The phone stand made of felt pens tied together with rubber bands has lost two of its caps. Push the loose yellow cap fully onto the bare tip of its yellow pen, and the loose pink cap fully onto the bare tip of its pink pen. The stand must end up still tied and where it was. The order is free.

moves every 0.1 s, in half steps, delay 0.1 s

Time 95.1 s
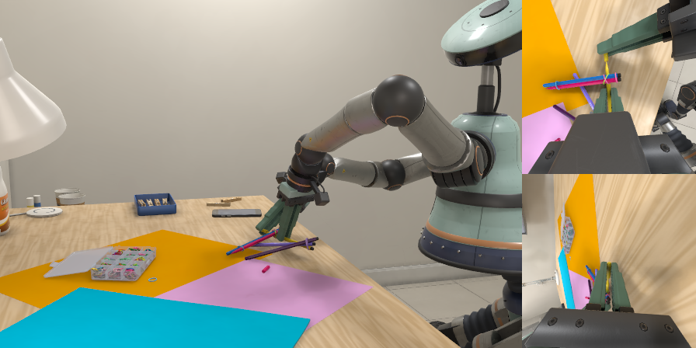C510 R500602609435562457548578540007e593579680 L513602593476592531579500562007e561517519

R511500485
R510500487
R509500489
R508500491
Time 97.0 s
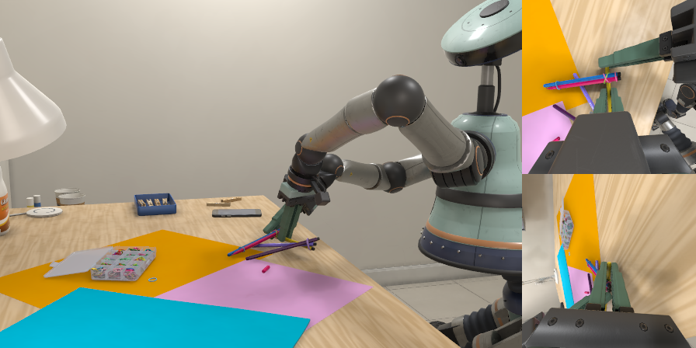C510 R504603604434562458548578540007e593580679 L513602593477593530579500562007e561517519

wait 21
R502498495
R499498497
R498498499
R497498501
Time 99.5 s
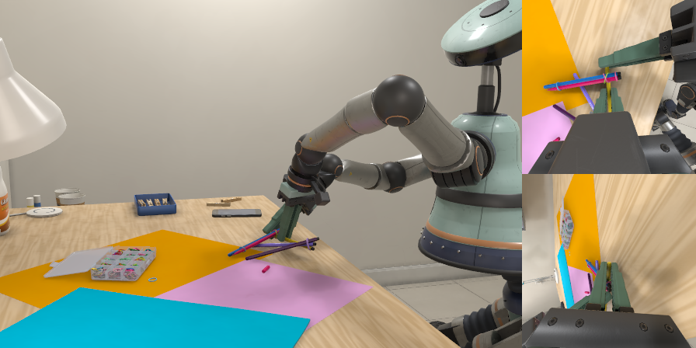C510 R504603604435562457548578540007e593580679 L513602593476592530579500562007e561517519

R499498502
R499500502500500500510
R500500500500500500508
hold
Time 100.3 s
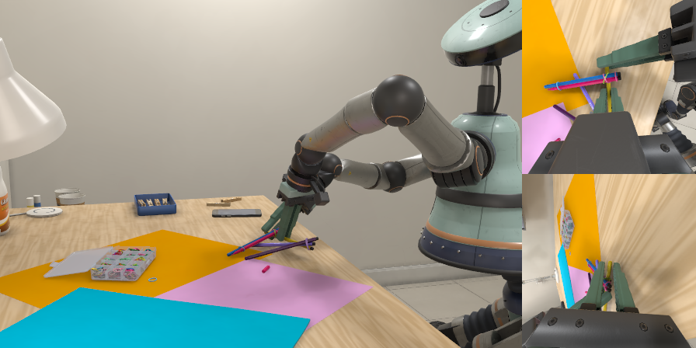C510 R504602604435562457548578540015e593580679 L512602593476592531579500562007e561517519

hold
hold
hold
hold
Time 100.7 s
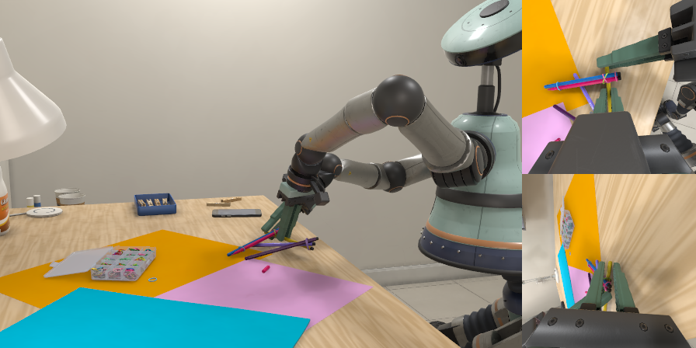C510 R504602604435562457548578540015e593580679 L513602593476592531579500562007e561517519

hold
hold
hold
hold
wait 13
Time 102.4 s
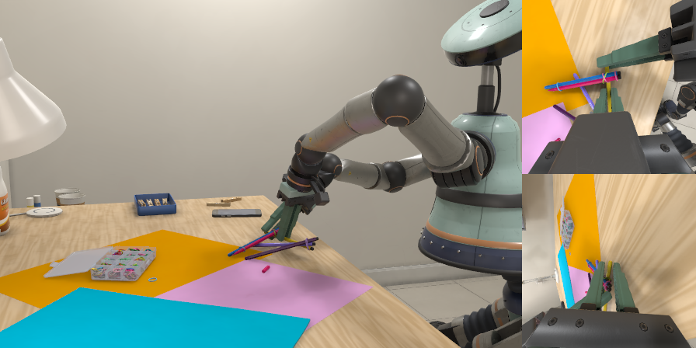C510 R504602604435562457548578540015e593580679 L513602593476592531579500562007e561517519

hold
hold
hold
hold
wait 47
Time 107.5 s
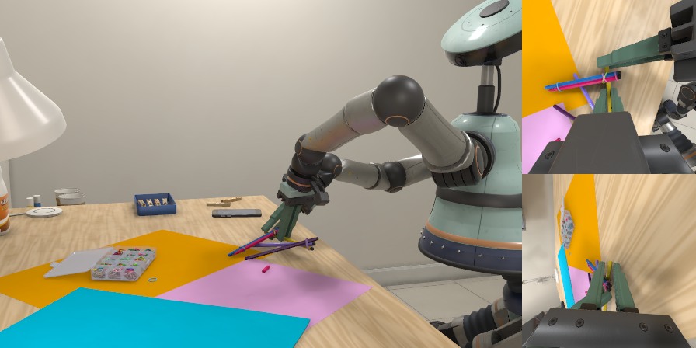C510 R504602604435562457548578540015e593580679 L513602593476592531579500562007e561517519

hold
hold
hold
hold
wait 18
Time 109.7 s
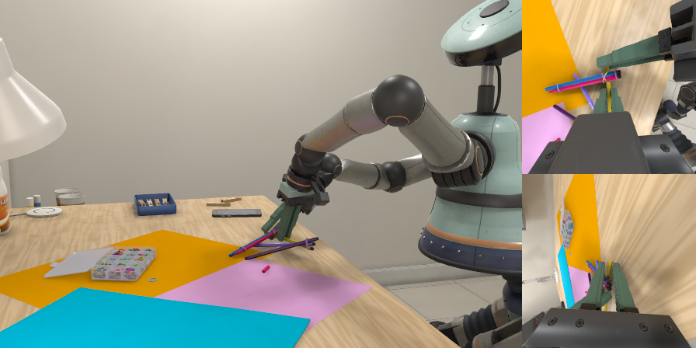C510 R504602604435562457548578540015e593580679 L513602593476592531579500562007e561517519

hold
hold
hold
hold
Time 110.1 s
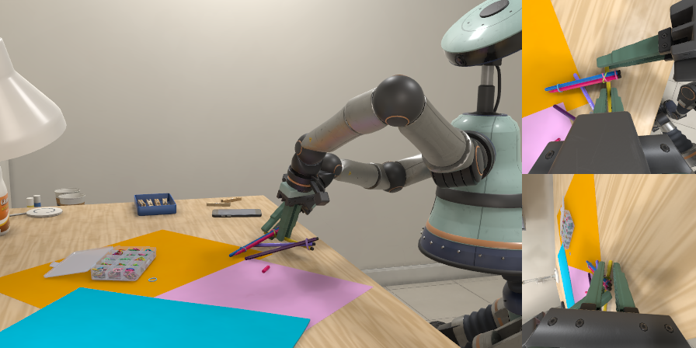C510 R504602604435562457548578540015e593580679 L513602593476592531579500562007e561517519

hold
hold
hold
hold
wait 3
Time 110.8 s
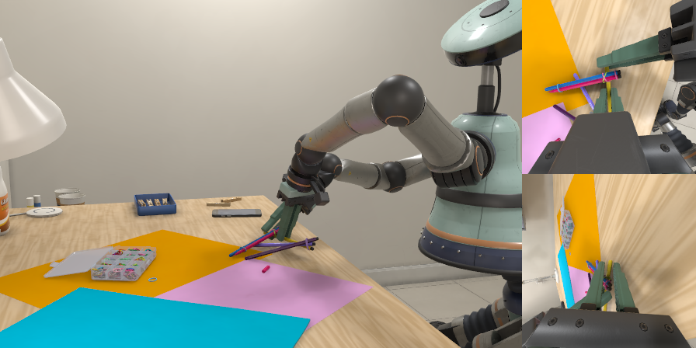C510 R504602604435562457548578540015e593580679 L513602593476592531579500562007e561517519

hold
hold
hold
hold
hold
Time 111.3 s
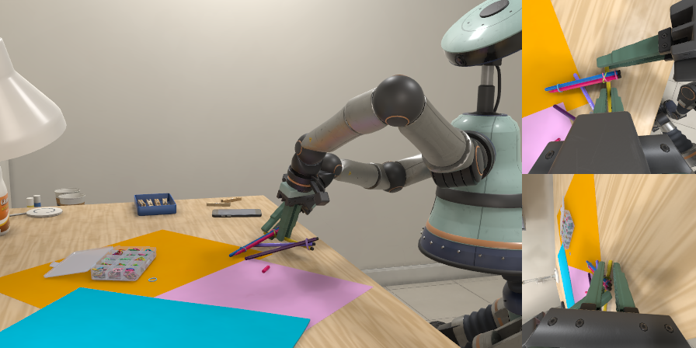C510 R504602604435562457548578540015e593580679 L513602593476592531579500562007e561517519

hold
hold
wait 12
R501500498497494497495
R503500497493490495500
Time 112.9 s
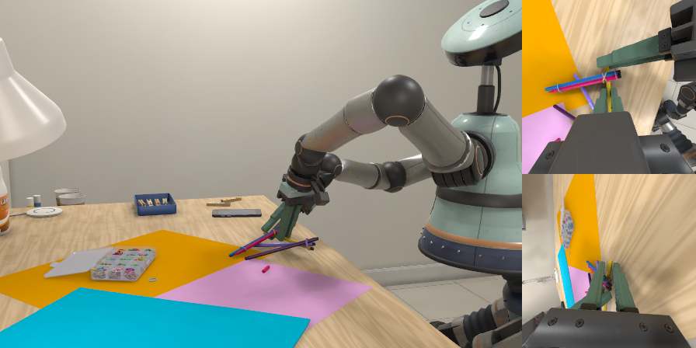C510 R504602604435562456548578540015e593580679 L513602593476592531579500562007e561517519

R504500495
R506500492498498499500
R509500489
R508500491
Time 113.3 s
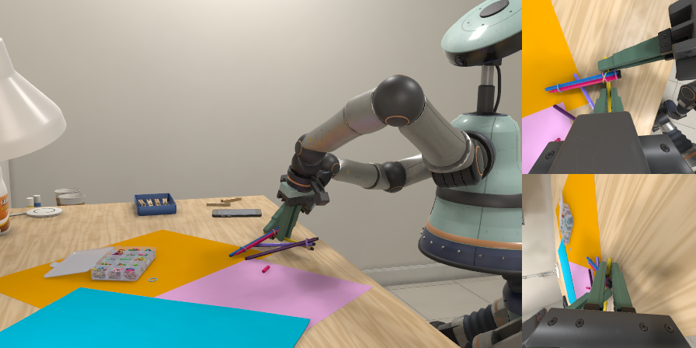C510 R505602603438562452548578540010e593580679 L513602593476592531579500562007e561517519

R506500492
R505500493
R504500495
R504500495
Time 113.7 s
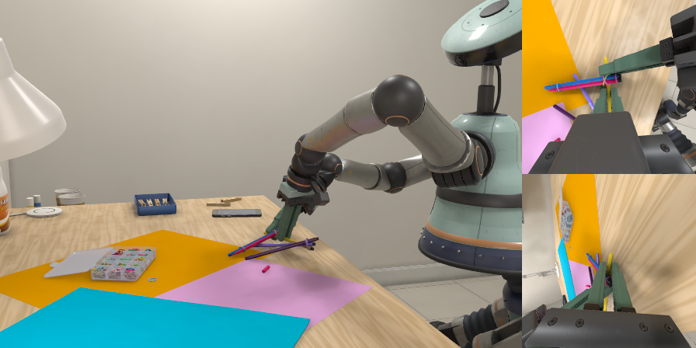C510 R506602601438562452548578540010e593580679 L513602593476592531579500562007e561517519

hold
R501500498
hold
hold
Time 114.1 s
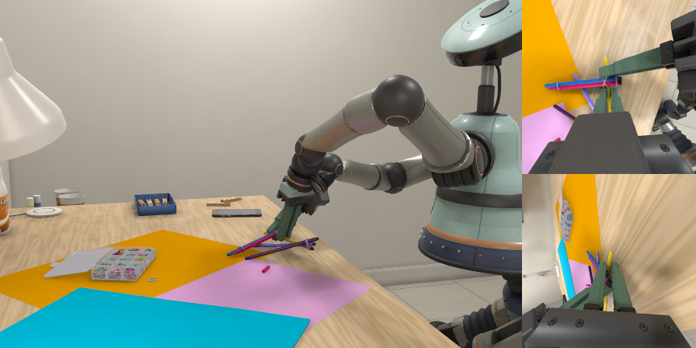C510 R506602601438562452548578540010e593581678 L513602593476592531579500562007e561517519

hold
hold
hold
hold
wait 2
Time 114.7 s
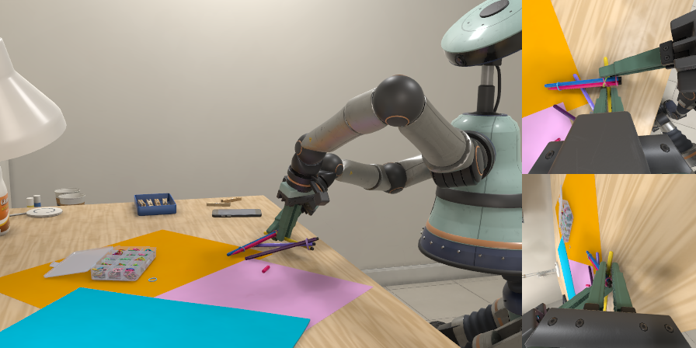C510 R506602601438562452548578540010e593581678 L513602593476592531579500562007e561517519

hold
hold
hold
hold
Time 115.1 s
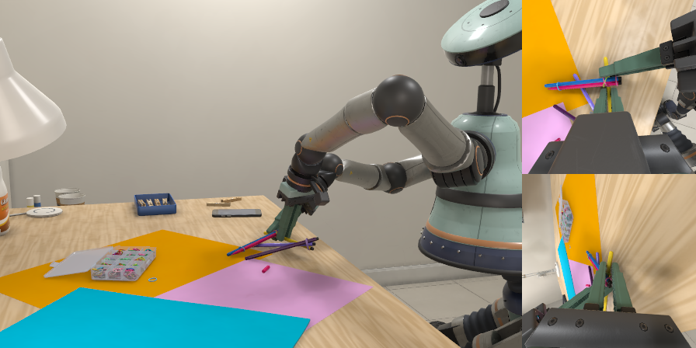C510 R506602601438562452548578540010e593581678 L513602593476592531579500562007e561517519

hold
hold
hold
hold
hold
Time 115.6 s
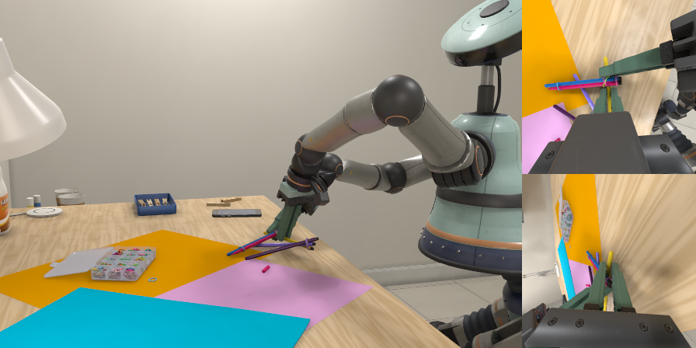C510 R506602601438562452548578540010e593581678 L513602593476592531579500562007e561517519

hold
hold
hold
hold
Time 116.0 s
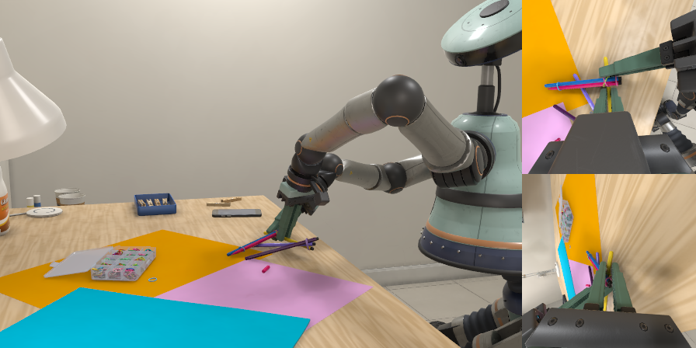C510 R506602601438562452548578540010e593581678 L513602593476592531579500562007e561517519

hold
hold
hold
hold
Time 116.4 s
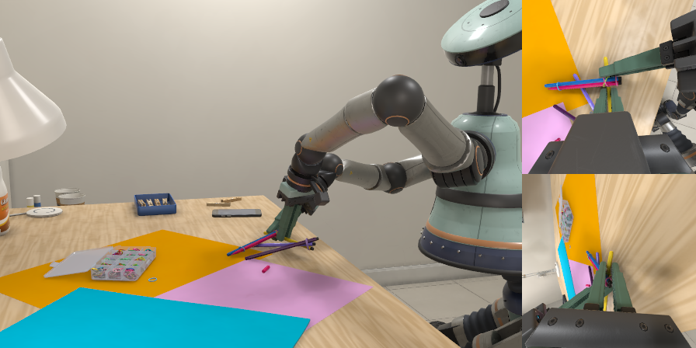C510 R506602601438562452548578540010e593581678 L513602593476592531579500562007e561517519

hold
hold
hold
hold
hold
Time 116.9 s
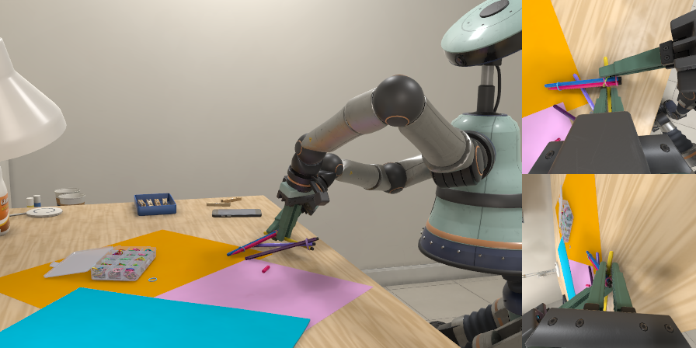C510 R506602601438562452548578540010e593581678 L513602593476592531579500562007e561517519

hold
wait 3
R496500505
R492502508
R492500509
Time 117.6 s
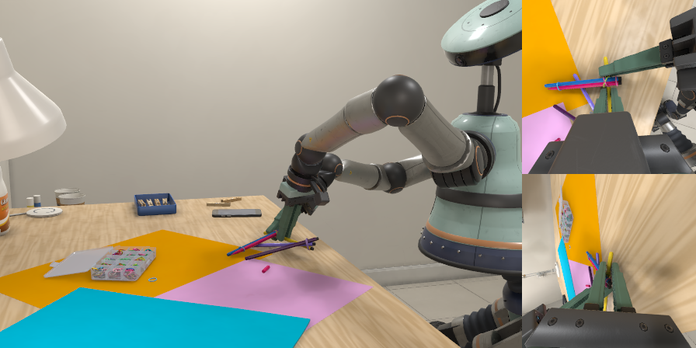C510 R506602601438562452548578540010e593580678 L513602593476592531579500562007e561517519

R492500509
hold
hold
hold
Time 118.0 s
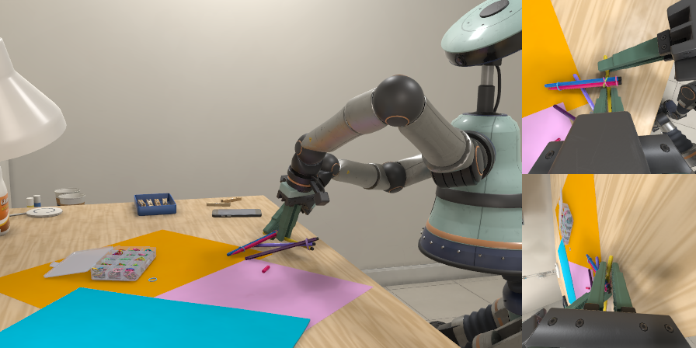C510 R504603603438562452548578540010e593580679 L513602593476592531579500562007e561517519

R500500500500500500489
hold
hold
hold
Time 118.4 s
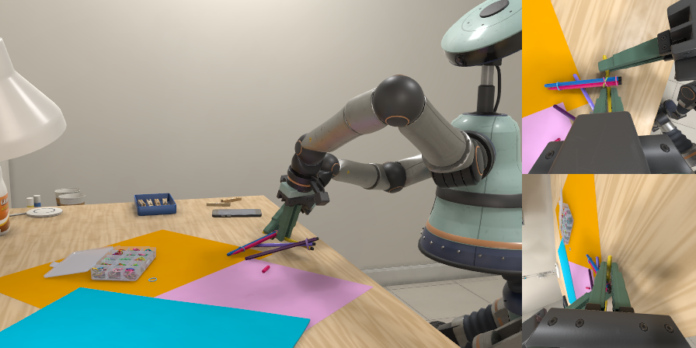C510 R504603603438562452548578540008e593580679 L513602593476592531579500562007e561517519

hold
R500500500502504501500
R500498500503506503500
R502498501505506504500
hold
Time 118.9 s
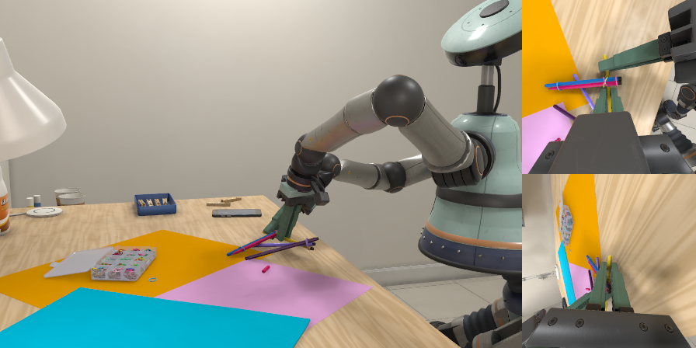C510 R504602603436562454548578539007e593580679 L513602593476592531579500562007e561517519

R500500500502502501500
hold
hold
hold
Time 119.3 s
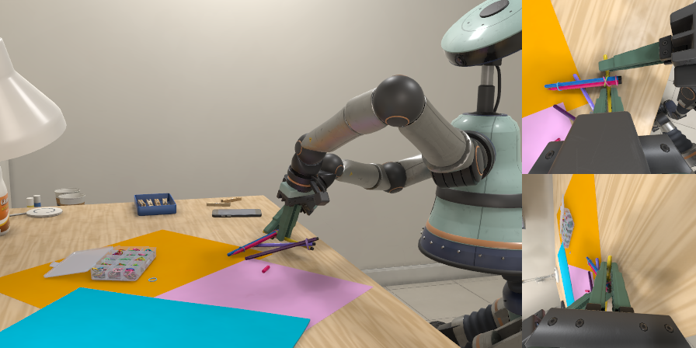C510 R504602603435562456548578540007e593580678 L513602593476592531579500562007e561517519

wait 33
R503500497
R505500493
R505500493
R504500495
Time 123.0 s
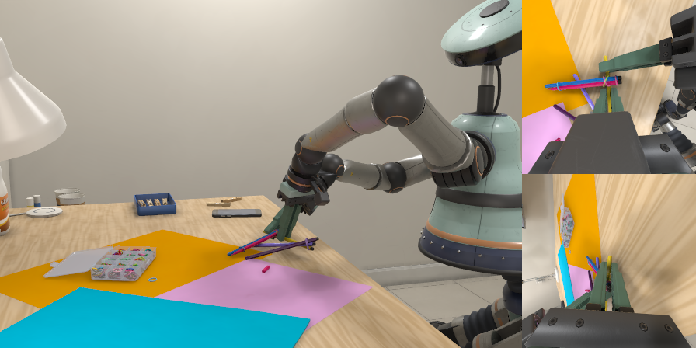C510 R505602602435562456548578540007e593580678 L513602593476592531579500562007e561517519

R504500495 L499500502
R504500495 L497500503
R505498493500498500500 L496498505502500501500
R506498492498496499500 L495498507
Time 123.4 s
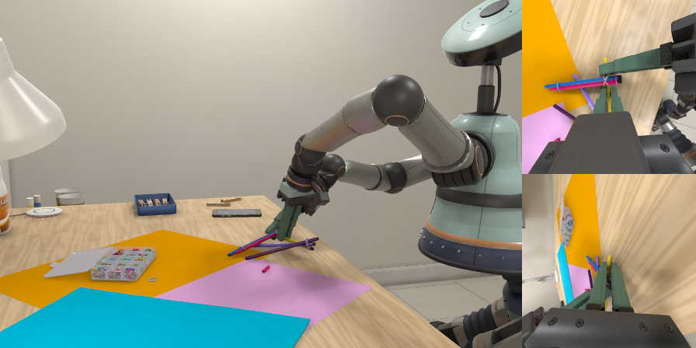C510 R505603602435562457548578540007e593580678 L513602593476592530579500562007e560517519

R508496491 L492496508503500503500
R510496487498496499500 L492496509
hold
hold
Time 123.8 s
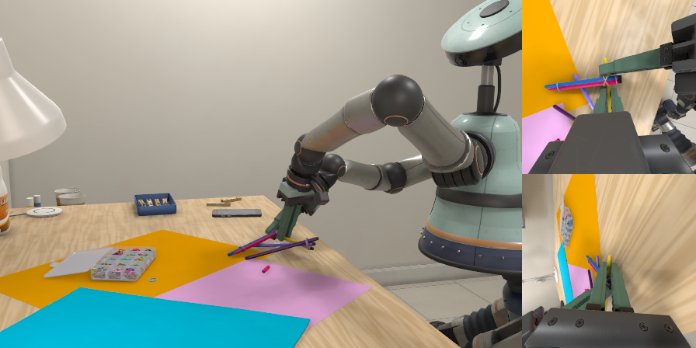C510 R506603602435562457548578540007e593581678 L513602594477592530579500562007e560517519

hold
hold
hold
hold
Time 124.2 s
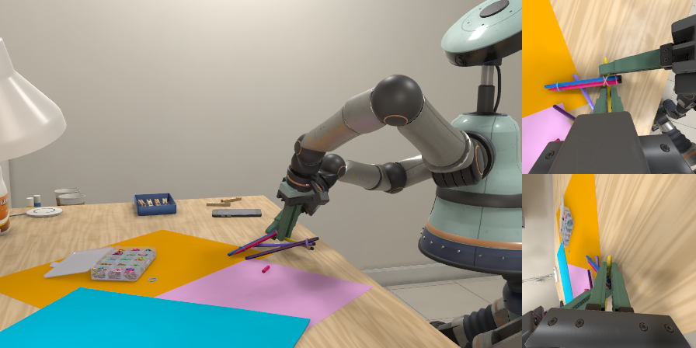C510 R506603602435562457548578540007e593580678 L513602594477592530579500562007e560517519

hold
hold
hold
hold
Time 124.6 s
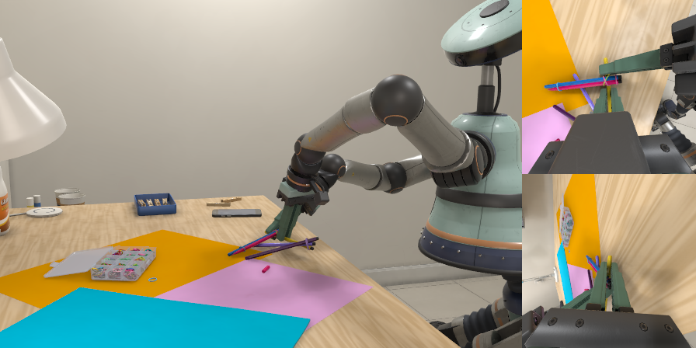C510 R506603602435562457548578540007e593580678 L513602594477592530579500562007e560517519

hold
hold
hold
hold
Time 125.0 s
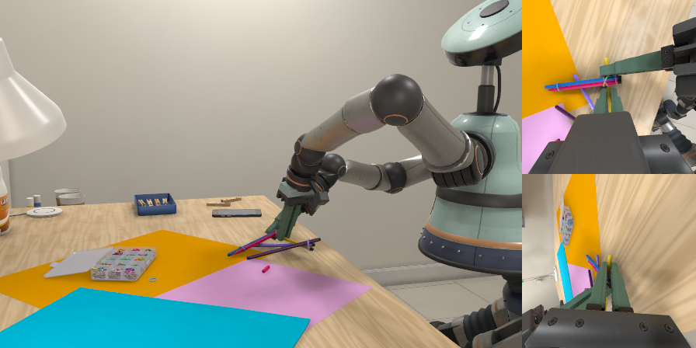C510 R506602602435562457548578540007e593580678 L512602594476592530579500562007e560517520

hold
hold
hold
hold
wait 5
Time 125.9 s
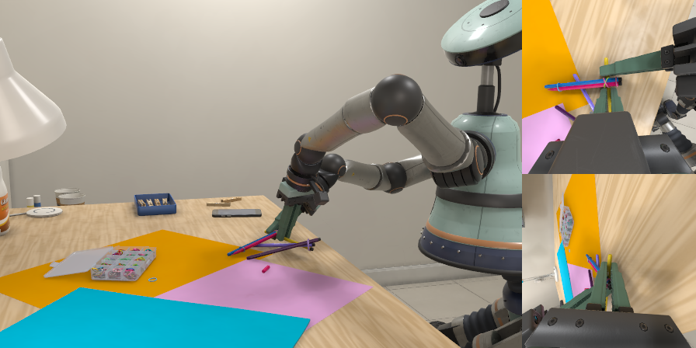C510 R506602602435562457548578541007e593580678 L512602594476592530579500562007e560517520

hold
hold
hold
hold
hold
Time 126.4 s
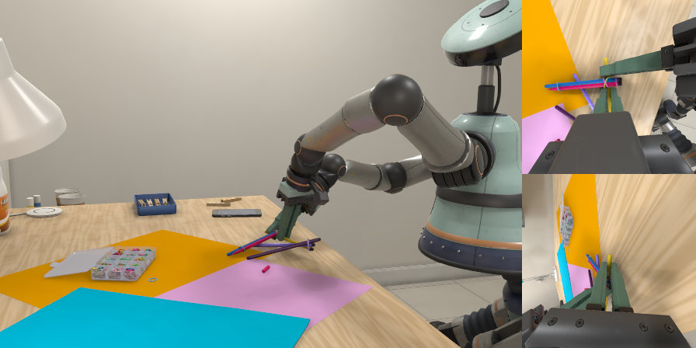C510 R506602602435562457548578541007e593580678 L512602594476592530579500562007e560517520

hold
hold
hold
hold
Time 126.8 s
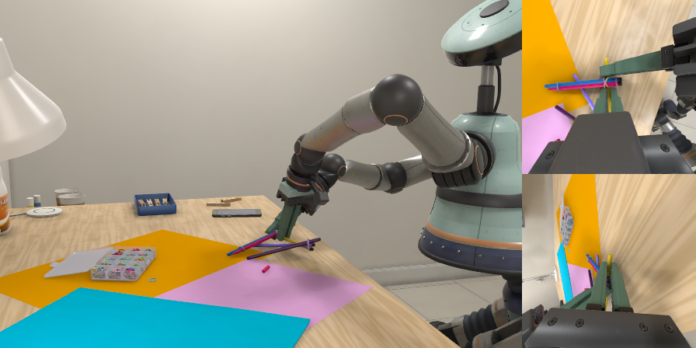C510 R506602602435562457548578541007e593580678 L512602594476592530579500562007e560517520

hold
hold
hold
hold
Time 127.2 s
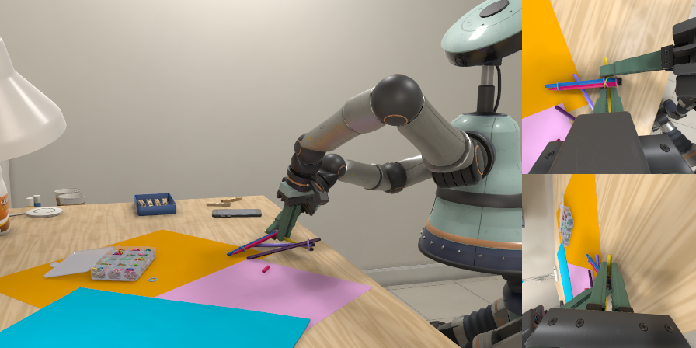C510 R506602602435562457548578541007e593580678 L512602594476592530579500562007e560517520

hold
hold
hold
hold
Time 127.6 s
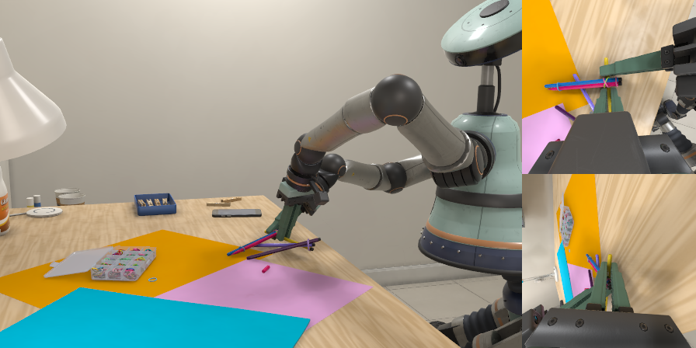C510 R506602602435562457548578541007e593580678 L512602594476592530579500562007e560517520

hold
hold
hold
hold
hold
